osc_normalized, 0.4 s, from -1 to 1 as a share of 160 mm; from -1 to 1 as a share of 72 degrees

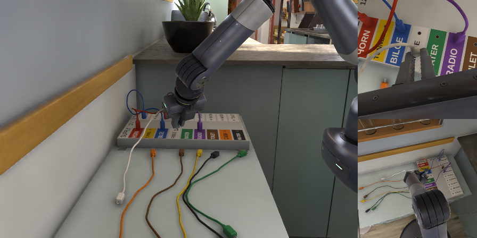R 571 -118 74, 20 -60 -77, -89 -44 11, 13. Base. Camera 514 871 383, 5 -96 -29, -100 -6 0

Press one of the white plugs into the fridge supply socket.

[0.032, -0.209, -0.030, 0.025, -0.058, -0.064, 1.00, 0.000, 0.000, 0.000]
